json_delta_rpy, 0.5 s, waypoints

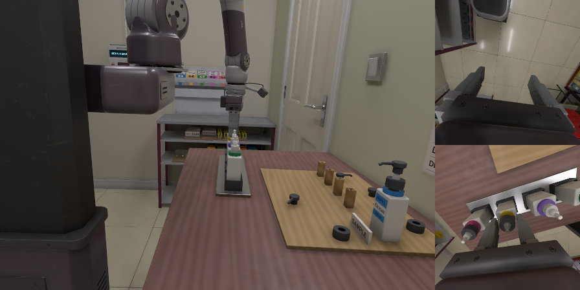R 317 -380 132, 0 0 -100, -99 16 1, 40. L 442 246 273, 0 0 -100, 0 100 0, 94. Base. Camera -554 -312 310, 97 -2 -25, -1 -100 4

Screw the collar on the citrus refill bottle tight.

{"right": {"position": {"x": 0.0, "y": -0.2, "z": -0.2}, "rotation": {"roll": -0.1, "pitch": -0.2, "yaw": 48.6}, "grip": 0.00}, "left": {"position": {"x": 0.1, "y": -0.7, "z": 0.1}, "rotation": {"roll": 0.0, "pitch": -0.1, "yaw": 0.0}}, "base": {"forward": 0.0, "left": -0.6, "turn_left": 0.0}}
